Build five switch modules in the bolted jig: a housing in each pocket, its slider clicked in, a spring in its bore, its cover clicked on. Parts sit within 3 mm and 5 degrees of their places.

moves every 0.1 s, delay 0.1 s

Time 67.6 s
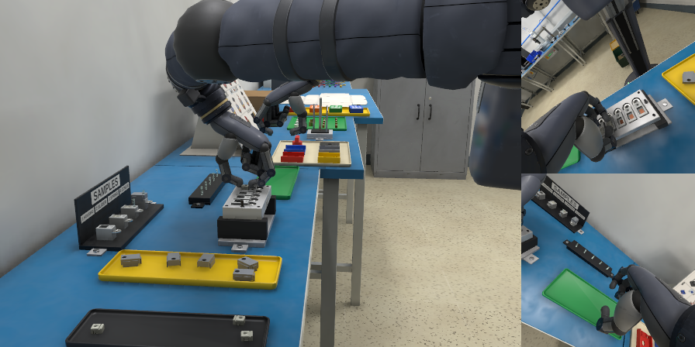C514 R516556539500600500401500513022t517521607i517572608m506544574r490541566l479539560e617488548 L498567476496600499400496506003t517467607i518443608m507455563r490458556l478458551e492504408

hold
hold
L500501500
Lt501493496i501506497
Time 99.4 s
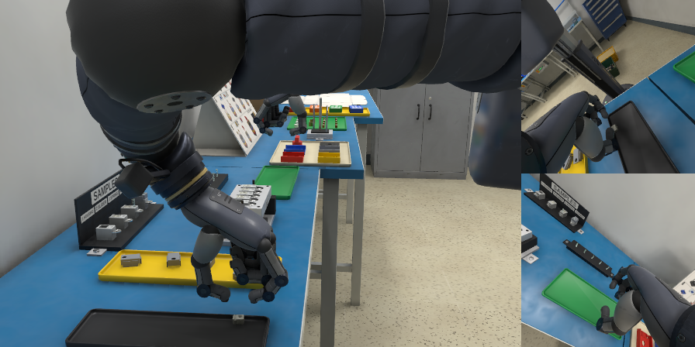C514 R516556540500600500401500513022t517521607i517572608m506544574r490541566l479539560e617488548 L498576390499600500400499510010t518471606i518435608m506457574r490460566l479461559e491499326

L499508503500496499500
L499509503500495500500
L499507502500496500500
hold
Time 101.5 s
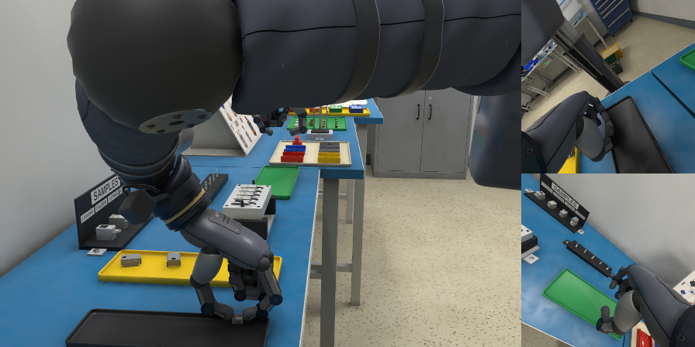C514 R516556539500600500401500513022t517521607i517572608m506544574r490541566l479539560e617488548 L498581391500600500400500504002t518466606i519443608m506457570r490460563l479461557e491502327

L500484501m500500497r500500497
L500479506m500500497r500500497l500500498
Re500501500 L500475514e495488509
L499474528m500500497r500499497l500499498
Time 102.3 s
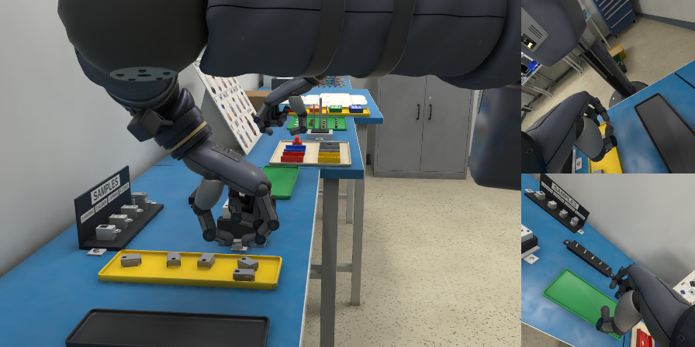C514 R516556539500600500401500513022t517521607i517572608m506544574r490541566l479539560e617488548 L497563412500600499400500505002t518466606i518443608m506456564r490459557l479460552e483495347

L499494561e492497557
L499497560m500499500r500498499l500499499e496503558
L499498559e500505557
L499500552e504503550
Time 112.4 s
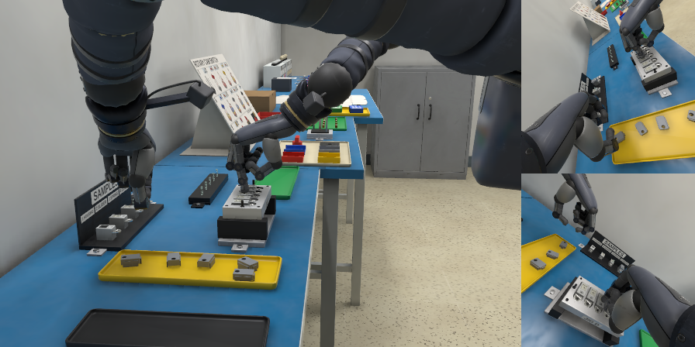C514 R498564471480598498403481513000t521544580i517546624m506543574r490540566l478539560e570497536 L462561434500600500513500401011t518471607i517435608m506456574r490459566l479461559e487484340

R497495492e492493495 L498501501
R498494485e487494491
R500499486500500500500i500499500e488499491
R500504492
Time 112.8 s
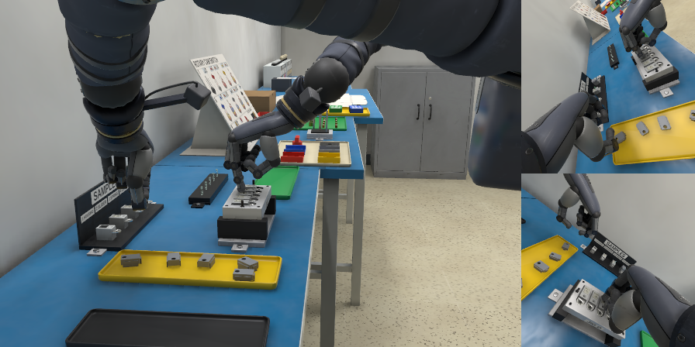C514 R497563467483598498402483513000t521544580i517549625m506543574r490540566l478539560e566496533 L462561435500600500513500401011t518471607i517435608m506456574r490459566l479461559e487484340

R500509497
R500512500i500499500
R501514500
R502517500
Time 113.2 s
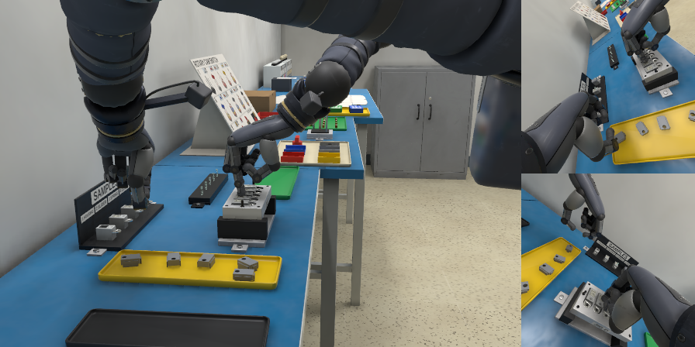C514 R497564466481598498403481513000t521544580i517547624m506543574r490540566l478539560e565498533 L462561435500600500513500401011t518471607i517435608m506456574r490459566l479461559e487484340

R501518500
hold
hold
R502517500i499503501
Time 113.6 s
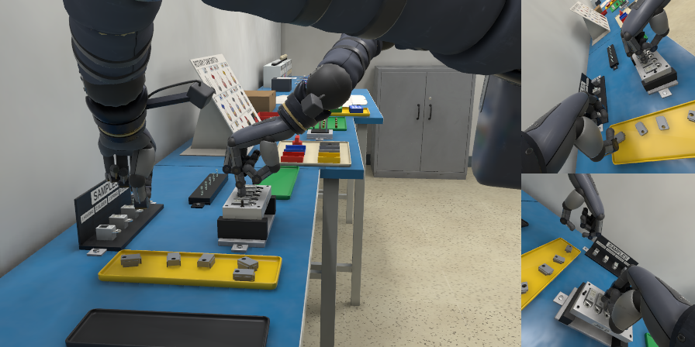C514 R497564466480598498403480513000t521544580i518546624m506543574r490540566l478539560e565498533 L462561435500600500513500401011t518471607i517435608m506456574r490459566l479461559e487484340

R502515500i499504501
R501507500
R499498499
R498494492e492494493
R499494485i499504501e487494489
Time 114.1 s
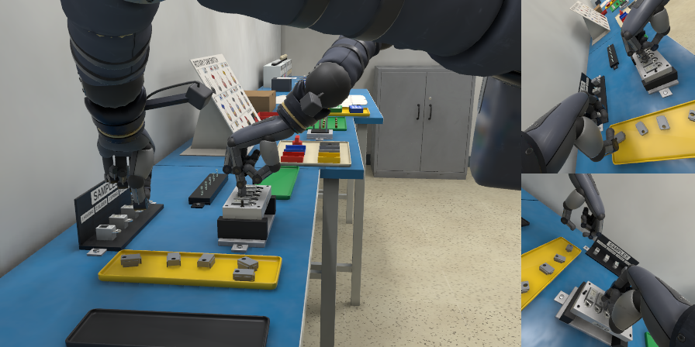C514 R497564465482598498402483514000t521544580i517546624m506543574r490540566l478539560e564497532 L462561435500600500513500401011t518471607i517435608m506456574r490459566l479461559e487484340

R501498485i500502501
R501504491
R500509497
R500511501
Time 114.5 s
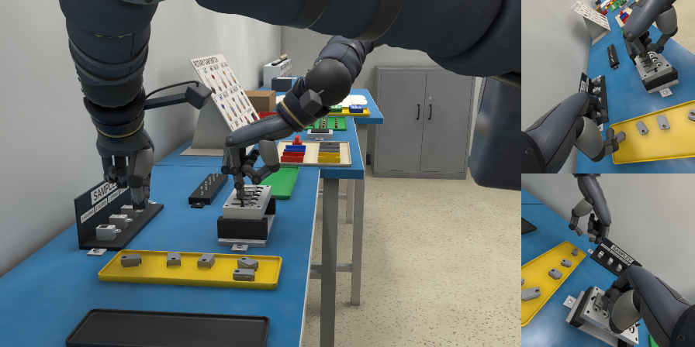C514 R497564460482598498402483513000t521544580i517548625m506543574r490540566l478539560e561498529 L462561434500600500513500401011t518471607i517435608m506456574r490459566l479461559e487484340

R501514501
R501517501
R502517501i499502501
hold
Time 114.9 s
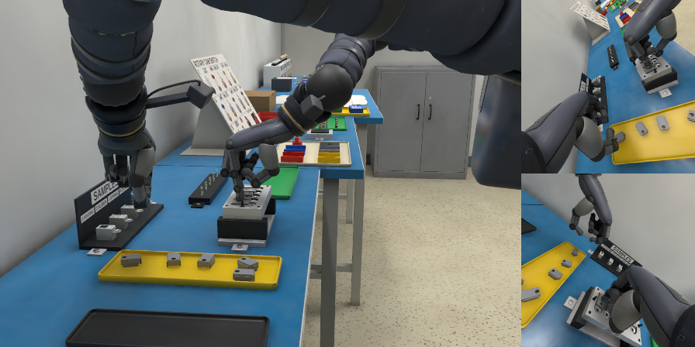C514 R496564460480598498403480513000t521544580i518546624m506543574r490540566l478539560e561499529 L462560434500600500513500401011t518471607i517435608m506456574r490459566l479461559e487484340

Ri499503501
hold
R502515501
R501509501
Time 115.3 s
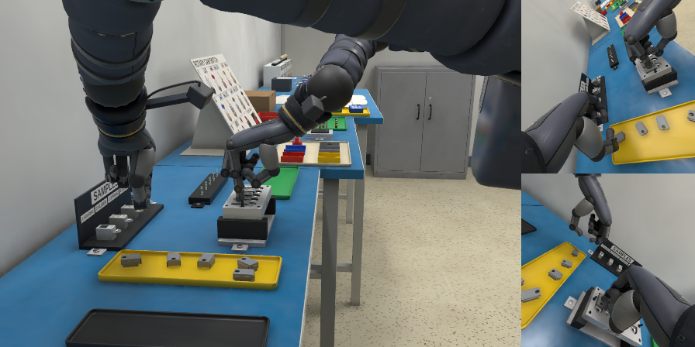C514 R497564460480598498403480513000t521544580i517547624m506543574r490540566l478539560e561499529 L462561434500600500513500401011t518471607i517435608m506456574r490459566l479461559e487484340

R501501502i499503501
R500493502e501490501
R499486503e501485500
R496485510502500498500i500499500
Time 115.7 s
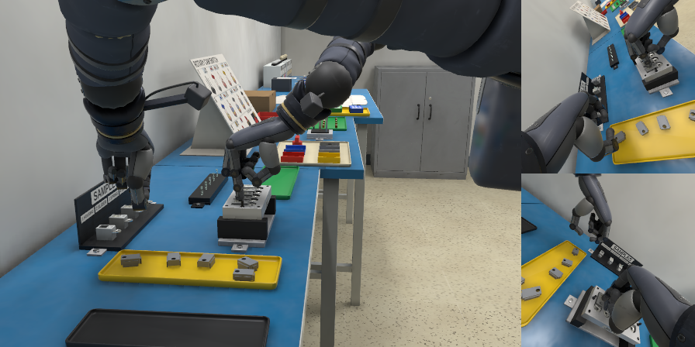C514 R497562460482598498402483513000t521544580i517550625m506543574r490540566l478539560e561495530 L461561435500600500513500401011t518471607i517435608m506456574r490459566l479461559e487484340

R491490521504500497500
R485495533505499496500i500498499
R480499542506498495500i500499500
R477500549507499495500e512486507
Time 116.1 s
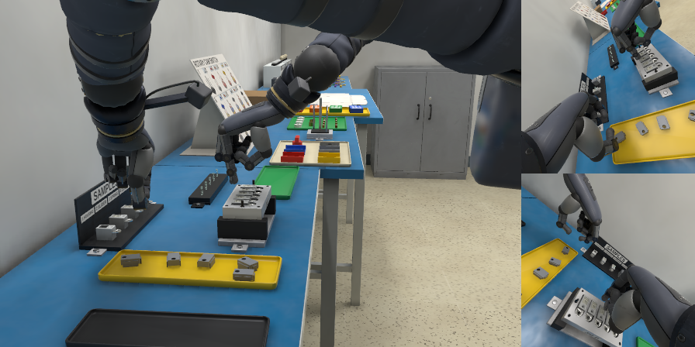C514 R492559471487599504402487511000t521544580i517548624m506543574r490540566l478539560e566490533 L462561435500600500513500401011t518471607i517435608m506456574r490459566l479461559e487484340

R477500552507499495500
R477499552507499495500
R478501550508499495500
R480505545507499495500
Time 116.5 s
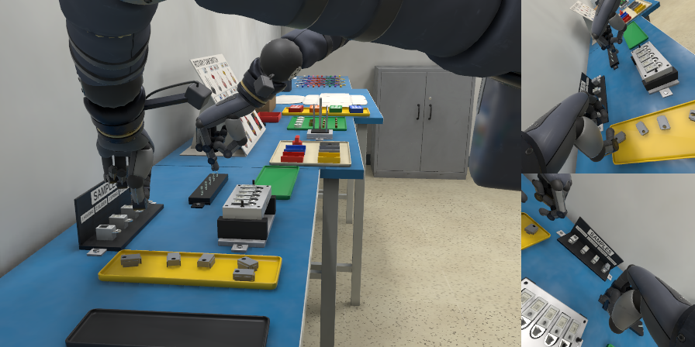C514 R482559494495599514401494509000t521544580i517548625m506543574r490540566l478539560e568487534 L462561435500600500513500401011t518471607i517435608m506456574r490459566l479461559e487484340

R483508538506499496500e494500496
R487512529505499497500
R491514520505499498500
R495514511
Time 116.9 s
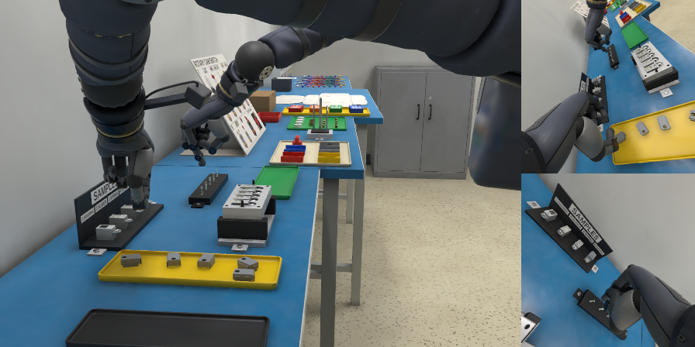C514 R475563510501597522400500507000t521544580i517548625m506543574r490540566l478539560e566488532 L462561435500600500513500401011t518471607i517435608m506456574r490459566l479461559e487484340

R497511505
R499506502500500500500
hold
hold
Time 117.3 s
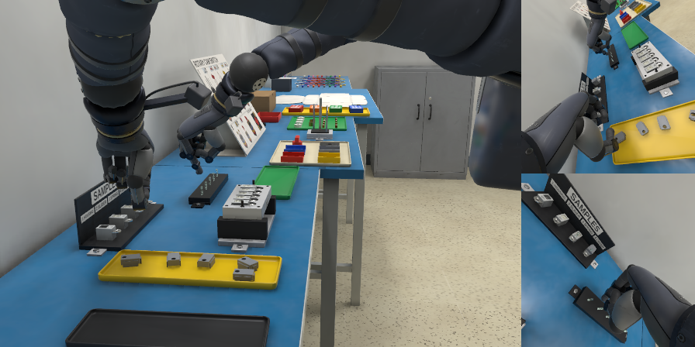C514 R474567512502597524400500507000t521544580i517548625m506543574r490540566l478539560e565490532 L462561435500600500513500401011t518471607i517435608m506456574r490459566l479461559e487484340

hold
Rt500501508i499509502
Rt498492529i497527504
Rt496468543i498546502
Rt495449534i499548497l501500500
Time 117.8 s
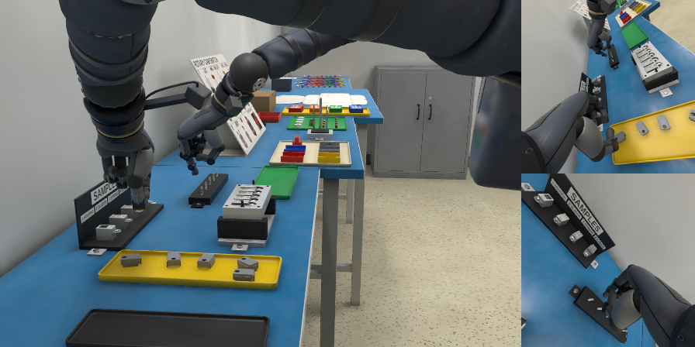C514 R474567512502597524400500507006t519537608i515573629m506543574r490540566l478539560e565490532 L462561435500600500513500401011t518471607i517435608m506456574r490459566l479461559e487484340

Rt497454516
Rt498470501
hold
Ri500504499
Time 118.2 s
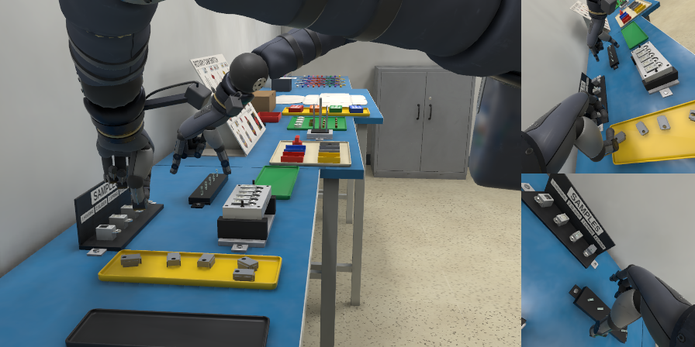C514 R474567512502597524400500507069t515489623i515602625m506543574r490540566l479539560e565490532 L462561435500600500513500401011t518471607i517435608m506456574r490459566l479461559e487484340

hold
hold
hold
R500506500t500508501i500497501
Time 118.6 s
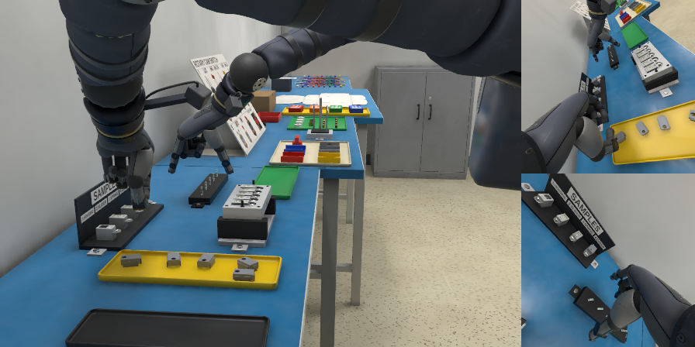C514 R474567512502597524400500507071t515488623i515605624m506543574r490540566l479539560e565490532 L462561435500600500513500401011t518471607i517435608m506456574r490459566l479461559e487484340

R501511500t500515501i500488502
R501515500t500515499i500484500
R500516500t500512494i500487497
R500514499t500511487i500490489
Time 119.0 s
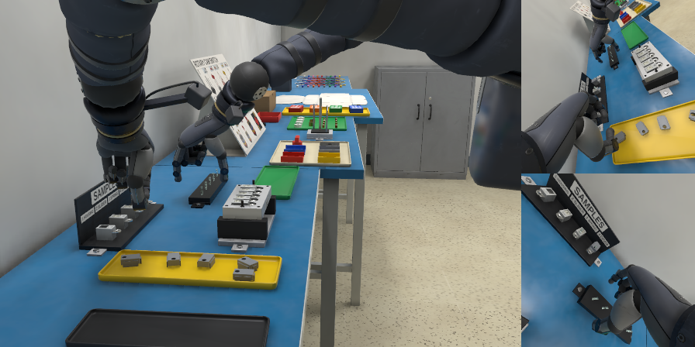C514 R474573512502597524400500507046t515505623i515589624m506543574r490540566l479539560e565494532 L462561435500600500513500401011t518471607i517435608m506456574r490459566l479461559e487484340

R500509499t501511484i501489483e497503498
R500505500t501510488i501489486
Rt501513493i501490492
Ri501490498
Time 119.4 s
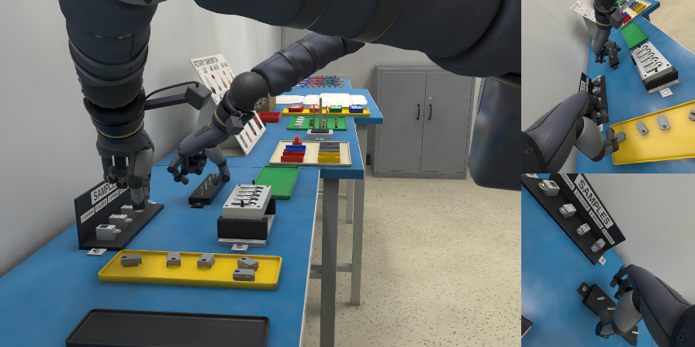C514 R474575512502597524400500507026t516518607i516576608m506543574r490540566l479539560e564494531 L462561435500600500513500401011t518471607i517435608m506456574r490459566l479461559e487484340

Rt501512499i501488500
Rt501507500i501490500
Ri501495500
Rt500502500i500497500
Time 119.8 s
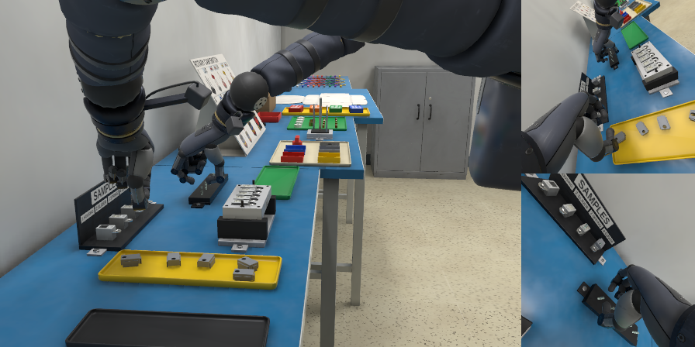C514 R474575512502597524400500507009t517529607i518564608m506543574r490540566l479539560e564495531 L462561435500600500513500401011t518471607i517435608m506456574r490459566l479461559e487484340

Rt499494499i500498499
Rt500498499i501494498m500500498r500500498l500501498
Rt500501500i500499500m500501500r500500501l500501500
Rt500503500i500498500r501500500l500500499
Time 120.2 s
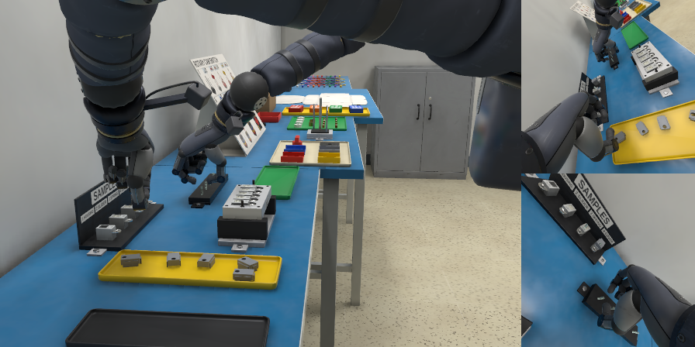C514 R474575512502597524400500507009t517528606i518560607m506543573r490540565l478539559e564495531 L462561435500600500513500401011t518471607i517435608m506456574r490459566l479461559e487484340

Rt500502500i499502501r500500501l501500501
R500501500i500499500m500500501
R501504500t501502500i500501500
R501507499i500501500
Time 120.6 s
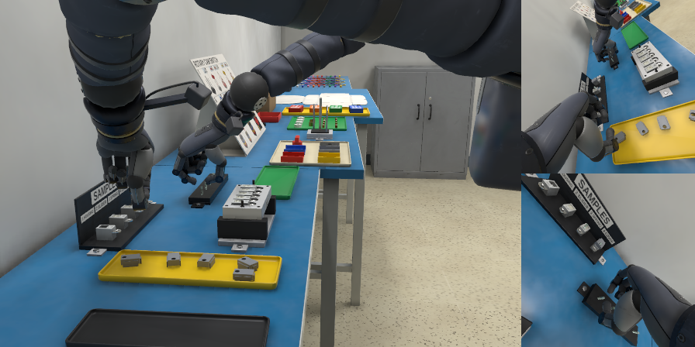C514 R474576512502597524400500507007t517530606i518561608m506544574r490540566l479539560e564495531 L462561435500600500513500401011t518471607i517435608m506456574r490459566l479461559e487484340

R500507500
R500506500i500499500
R500505500t500502499i501496499m500500498r500500499l500500499
R500503500t499505500i500495500m500499500r500500501l500499500
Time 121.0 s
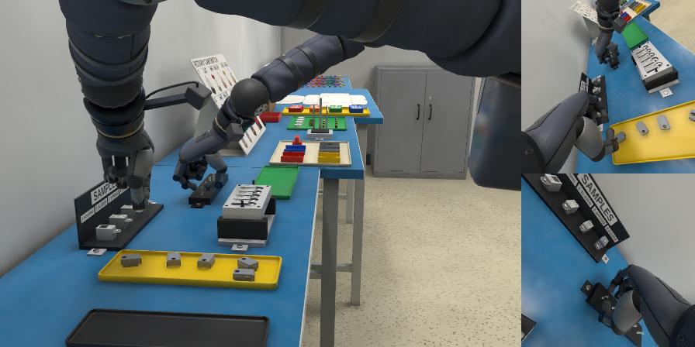C514 R474579512502597524400500507006t518532606i518561607m506544574r490540566l479539560e563497531 L462561435500600500513500401011t518471607i517435608m506456574r490459566l479461559e487484340

R500501500m500500501r500500501
Rt500503501i500496501m500500501r500500501
Rt500502500i500495500
Rl500501500
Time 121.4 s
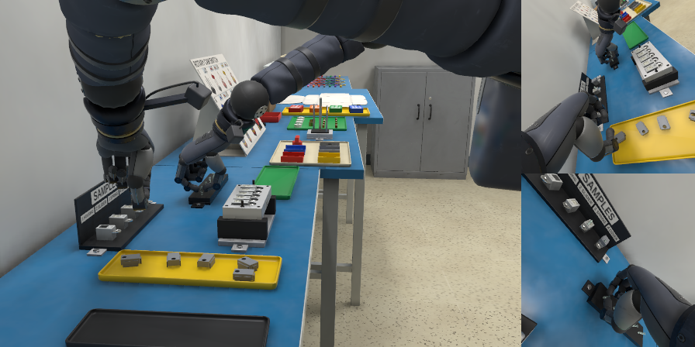C514 R474579512502597524400500507000t517536606i519556608m506543574r490540567l479538560e563497531 L462561435500600500513500401011t518471607i517435608m506456574r490459566l479461559e487484340

Rt500502500i501495500
Rt500498500i500499500
Rt501501499i501498498m500500499r500500498l500500499
Rt501503498i501497497m500500497r500500497l501500497
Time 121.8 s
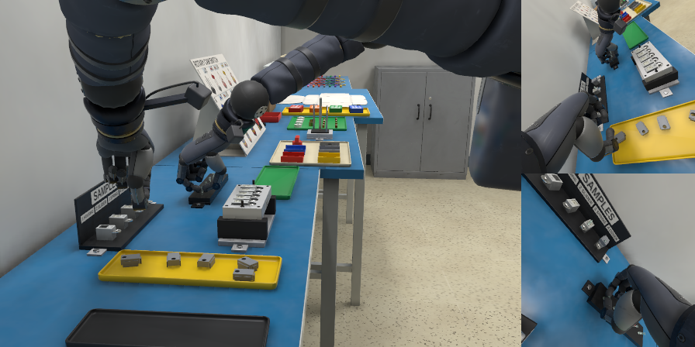C514 R474579512502597524400500507000t517536606i519553608m506543574r490540566l478539560e563497531 L462561435500600500513500401011t518471607i517435608m506456574r490459566l479461559e487484340

hold
Rt500504498i500497499m500500497r500500497
Rm500500497r500500497l501500498
Rt500503499m500500497l500500498
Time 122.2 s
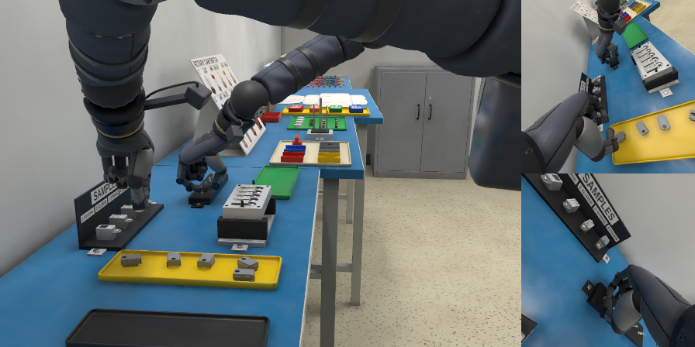C514 R474579512502597524400500507000t518537605i519553607m506543570r490540563l479539557e563497531 L462561435500600500513500401011t518471607i517435608m506456574r490459566l479461559e487484340

Rm500500497r500500497l500500498
Rm500500497r500500497l500500498
R500498500
R500495500i501497499m500500497r500501498l500501498
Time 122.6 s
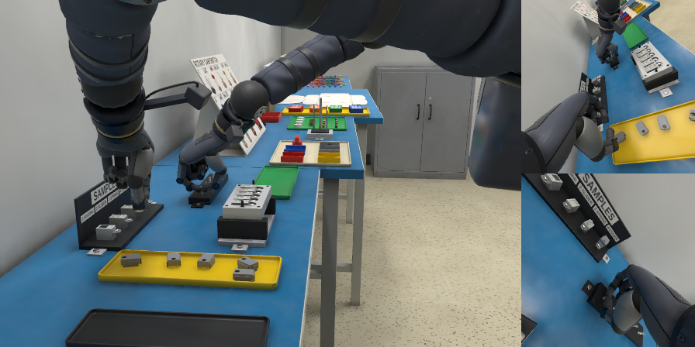C514 R474579512502597524400500507000t518537606i519553608m507544567r490540559l479539554e563497531 L462561435500600500513500401011t518471607i517435608m506456574r490459566l479461559e487484340

R500490500
R501486500
R501482499500500501500t500504498i500496498m500501499r500501499l500501499
R502477497500500504500e507486504
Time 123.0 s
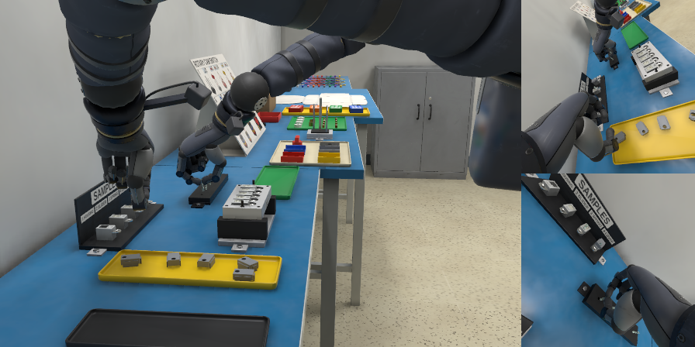C514 R474573512501597524400499507000t517537606i520552608m507544564r490541558l478541552e565494532 L462561435500600500513500401011t518471607i517435608m506456574r490459566l479461559e487484340

R506471491501501507500
R511467481501501509500
R516470470501501511500
R520480459501501512500
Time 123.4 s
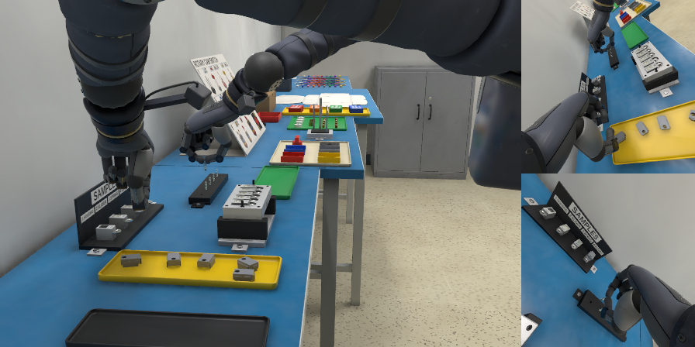C514 R478560504488596525401486508000t517537606i519552608m507544564r490541558l478541552e570489535 L462561435500600500513500401011t518471607i517435608m506456574r490459566l479461559e487484340

R523490452501502512500e495503497
R525497449501502511500
R525501448502501511500
R525502449502501512500
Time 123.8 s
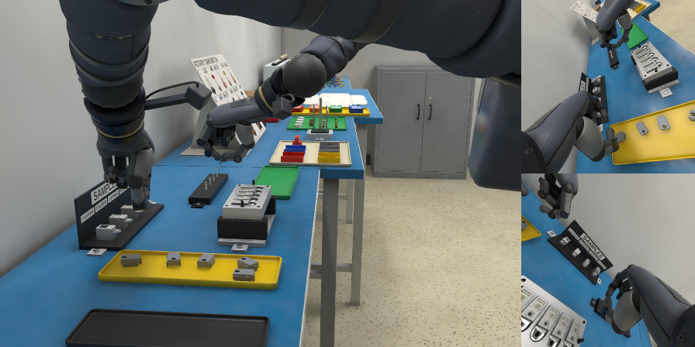C514 R488557482472592528406468509000t517537606i519552608m507544564r490541558l478541552e565493532 L462561435500600500513500401011t518471607i517435608m506456574r490459566l479461559e487484340

R523501453501501511500e473517479
R520501459501501510500e472514475
R517504466501501509500
R513509475501501507500
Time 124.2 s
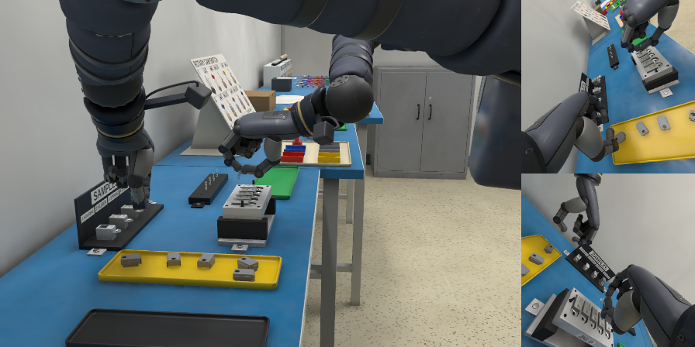C514 R497558464457586529412453510000t517537606i519552608m507544564r490541558l478541552e554501522 L462561435500600500513500401011t518471607i517435608m506456574r490459566l479461559e487484340

R508511485501501505500
R503511493
R501509498
R500505500
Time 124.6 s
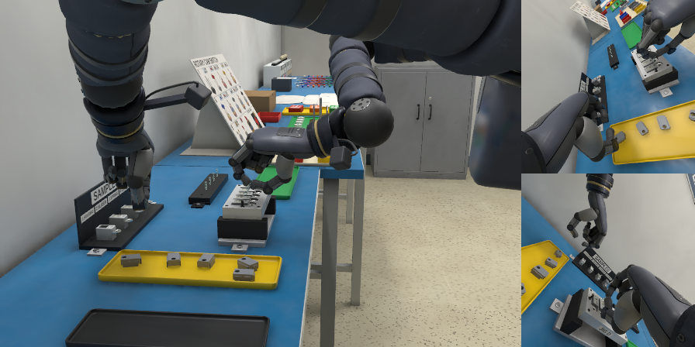C514 R499562460454583531415449511000t517537606i519552608m507544564r490541558l478541552e550506518 L462561435500600500513500401011t518471607i517435608m506456574r490459566l479461559e487484340

hold
hold
hold
R500502501498499501500
R501505501497498502500t502504499r499501500e503499504
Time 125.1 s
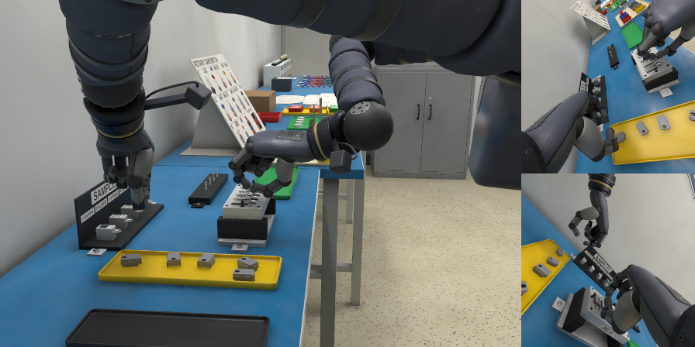C514 R499563460454583530415449510000t517537606i519552608m507544564r490541558l478541552e551507519 L462561435500600500513500401011t518471607i517435608m506456574r490459566l479461559e487484340

R502505501e502501502
R501503500499499500500e501500501
R499501500499500492500
R497499500498500485500
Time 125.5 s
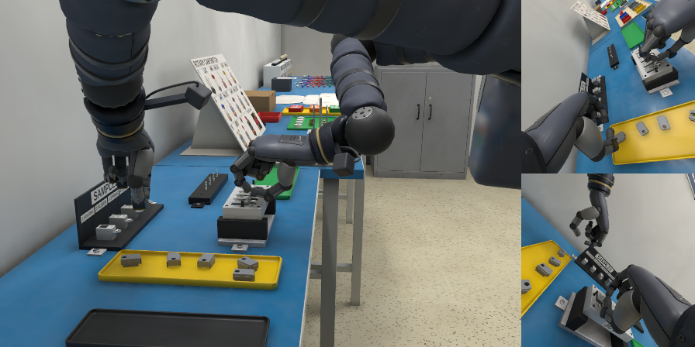C514 R499565460453584527414449510000t518537606i519552608m507544564r490542558l478541552e552506519 L462561435500600500513500401011t518471607i517435608m506456574r490459566l479461559e487484340

R496499500497500482500
R496500501497500481500
R495500501498500481500
R496499501498500482500e498487500
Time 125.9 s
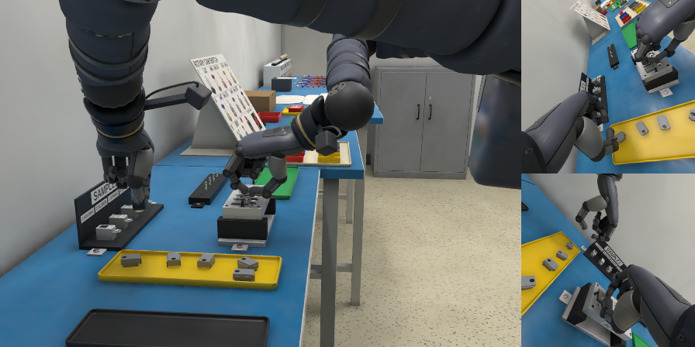C514 R498565460478595524404475512000t518537606i519552608m507544564r490542558l478541552e552501521 L462561435500600500513500401011t518471607i517435608m506456574r490459566l479461559e487484340

R498499500498500489500e499491500
hold
R500500500
hold
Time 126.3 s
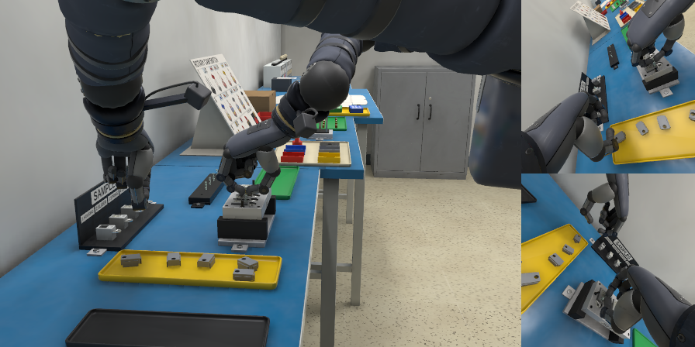C514 R498565460491597522401488512000t518537606i519552608m507544564r490542558l478541552e552499521 L462561435500600500513500401011t518471607i517435608m506456574r490459566l479461559e487484340

hold
R500504500
R500507500
R500505500
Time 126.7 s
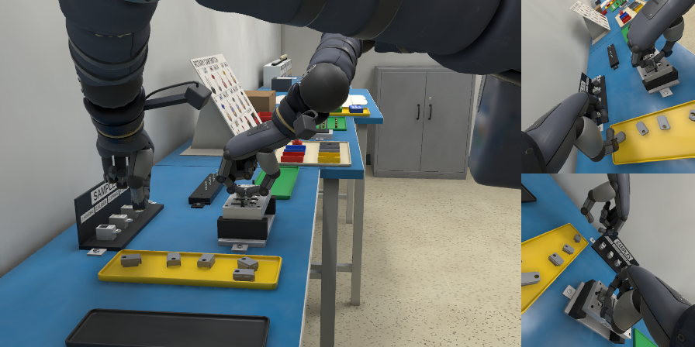C514 R498566460491597522401488512000t518537606i519552608m507544564r490542558l478541552e552500521 L462561435500600500513500401011t518471607i517435608m506456574r490459566l479461559e487484340

R500502500
hold
hold
Rt500503499i501497499
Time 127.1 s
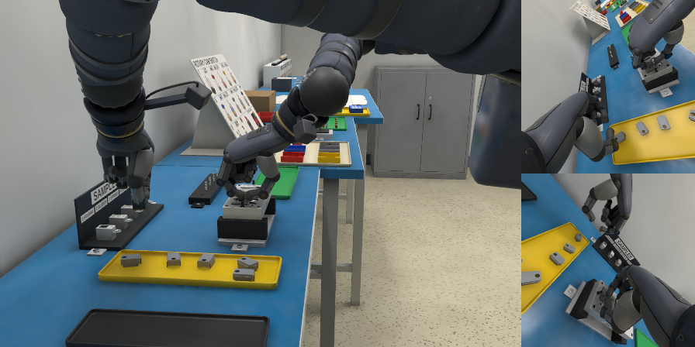C514 R498567460491597522401488512000t518537606i519552608m507544564r490542558l478541552e552500520 L462561435500600500513500401011t518471607i517435608m506456574r490459566l479461559e487484340

R500500500500499500500t500501500i500499500
Rt500499500i500501500
R500500500500500500500t500498500i499502500
R500497500t500496500i499503499
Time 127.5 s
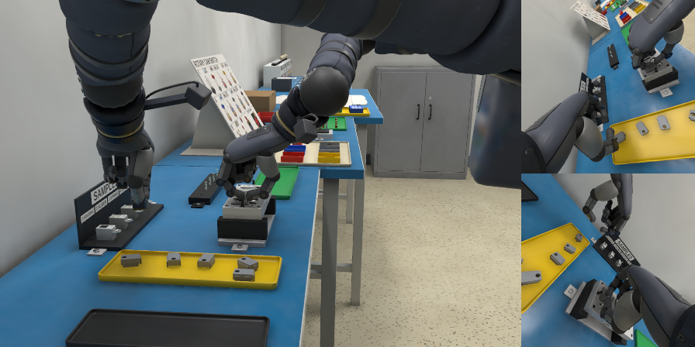C514 R498567460491597522401488512000t518536606i519554608m507545564r490542558l478541552e552500521 L462561435500600500513500401011t518471607i517435608m506456574r490459566l479461559e487484340

R500493500t500495501i499504499
R501487500t500495501i499508500m500501503r500498503l500500502
R500484502t500498500m500500506r501497504l500499503
R496490512500500499500r500499507e507488507
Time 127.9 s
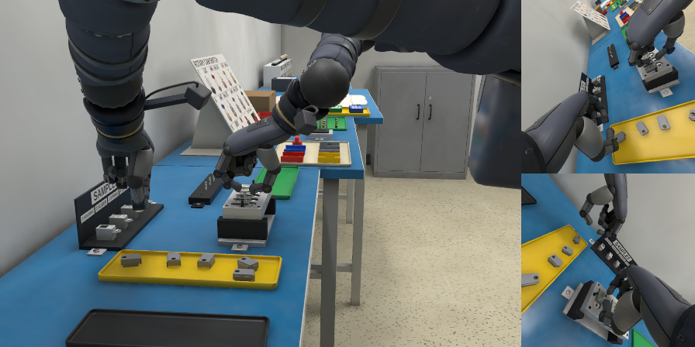C514 R498562460491597522401488512007t518531607i518561608m507545567r490540560l478541554e553498521 L462561435500600500513500401011t518471607i517435608m506456574r490459566l479461559e487484340

R491497524500500498500m500500505r500500505l501497504
R487499536500499498500m500499505l501498503
R484500544501499498500r500500502l501499503
R482500550501499497500
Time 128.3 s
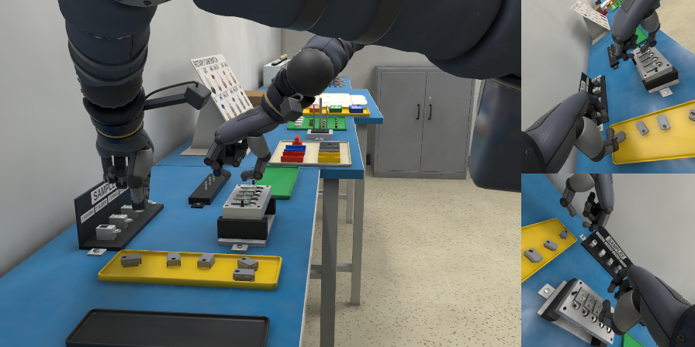C514 R492561475494597522401491511007t518532607i518563608m507544573r490540565l479538557e560495529 L462561435500600500513500401011t518471607i517435608m506456574r490459566l479461559e487484340

R481500553500499497500e523495518
R480500554500499498500l500500501e521494515
R480500553501498498500
R481503552501498498500l500500501
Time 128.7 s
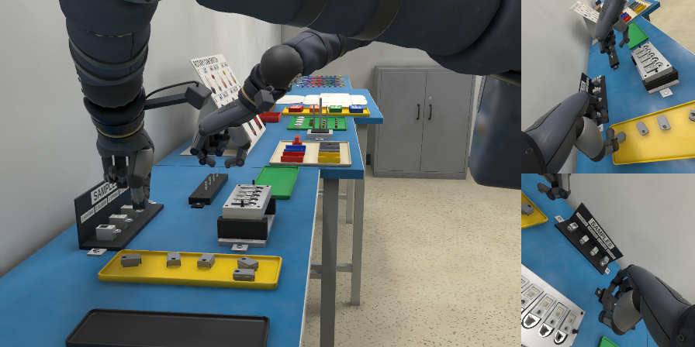C514 R484562498498597523400496509007t518532607i518563608m507543574r490540566l479539559e569493535 L462561435500600500513500401011t518471607i517435608m506456574r490459566l479461559e487484340

R482506550501499498500
R485514543501499498500
R487519534500499498500e498506499
R491522523
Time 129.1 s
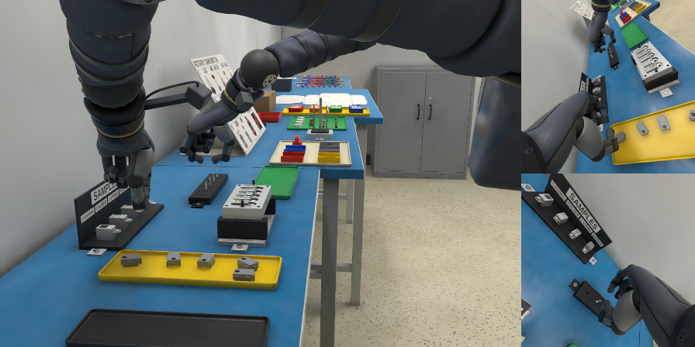C514 R477567517501597523400499507007t518532607i518563608m507543574r490540566l479539559e571496537 L462561435500600500513500401011t518471607i517435608m506456574r490459566l479461559e487484340

R495521513501499499500
R498518506
R499511503
R500506500
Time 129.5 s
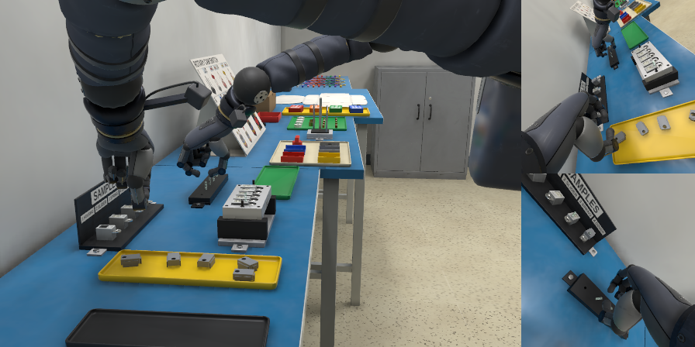C514 R475575521502597524400500506007t518532607i518563608m507543574r490540566l479539559e570500536 L462561435500600500513500401011t518471607i517435608m506456574r490459566l479461559e487484340

hold
hold
hold
R501503500
R501506500
